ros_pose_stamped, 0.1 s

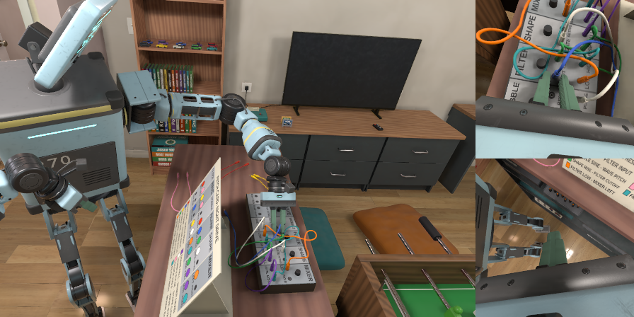R 288 9 186, -16 50 -85, 95 30 0, 0. L 538 512 63, 57 -32 -76, -48 -88 0, 17. Base. Camera 1005 -9 781, -68 48 -55, 54 84 7
right_pose: {position: {x: 0.2880, y: 0.0087, z: 0.1857}, orientation: {x: -0.568, y: -0.777, z: -0.161, w: 0.220}}
right_gripper: {position: 0.0000}
left_pose: {position: {x: 0.5377, y: 0.5121, z: 0.0629}, orientation: {x: 0.908, y: -0.234, z: 0.338, w: 0.087}}
left_gripper: {position: 0.0167}
base: {forward: 0.0000, left: 0.0000, turn_left: 0.000}

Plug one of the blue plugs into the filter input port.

right_pose: {position: {x: 0.2881, y: 0.0088, z: 0.1856}, orientation: {x: -0.568, y: -0.777, z: -0.161, w: 0.220}}
right_gripper: {position: 0.0003}
left_pose: {position: {x: 0.5323, y: 0.5154, z: 0.0761}, orientation: {x: 0.912, y: -0.235, z: 0.325, w: 0.086}}
